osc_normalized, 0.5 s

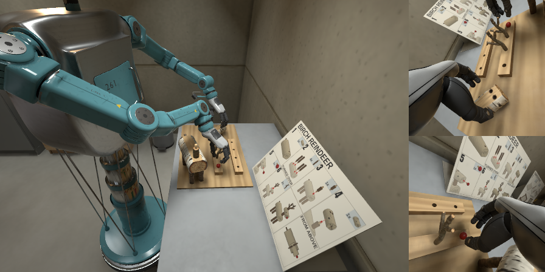R 476 59 888, 1 0 -100, 87 -49 1, 31, tips 15 24 124, 24 70 125, 6 70 125. L 421 336 885, 0 0 -100, -86 51 0, 64, tips 15 -8 124, 24 -86 125, 7 -86 125. Base. Camera 550 -574 1460, -17 79 -59, 97 22 1

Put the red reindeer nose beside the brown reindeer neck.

[0.001, 0.006, -0.240, -0.001, 0.000, -0.014, 0.29, 0.000, 0.000, 0.000, 0.000, 0.000, 0.000, 0.000, 0.000, 0.000, 0.000, 0.000, 0.000, 0.000, 0.000, 0.000, -0.32, 0.000, 0.000, 0.000, 0.000, 0.000, 0.000, 0.000, 0.000, 0.000, 0.000, 0.000, 0.000]
